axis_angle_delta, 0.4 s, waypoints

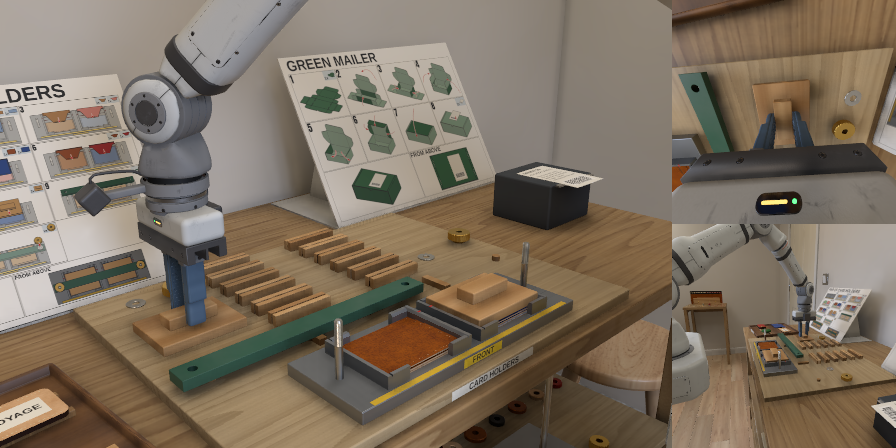R 652 218 861, 0 0 -100, 98 -20 0, 23. Base. Camera 101 644 1191, 59 -74 -33, -79 -62 -2

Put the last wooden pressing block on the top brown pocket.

position: -0.9 -0.3 7.0; gripper: 1.3
